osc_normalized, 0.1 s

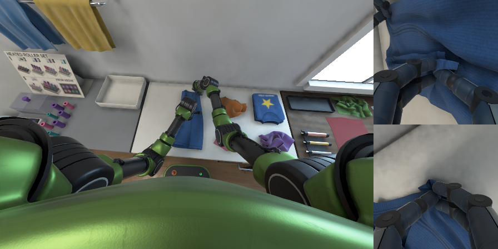R 726 -52 806, 31 -1 -95, -39 -91 -12, 0, tips 0 -5 145, 12 5 148, -12 5 145. L 559 11 816, 67 -1 -74, -74 1 -67, 0, tips 0 8 144, 12 -7 145, -12 -6 146. Base. Head 3 66. Camera 94 3 1600, 41 2 -91, 5 -100 0

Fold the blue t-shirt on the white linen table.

[0.000, 0.000, 0.000, 0.000, 0.000, 0.000, 1.00, 0.000, 0.000, 0.000, 0.000, 0.000, 0.000, 0.000, 0.000, 0.000, -0.001, 0.002, 0.006, 0.000, 0.000, 0.000, 0.53, 0.000, 0.012, -0.001, 0.000, -0.010, 0.000, 0.000, -0.020, -0.003, 0.000, 0.000, 0.000, 0.000, 0.000]
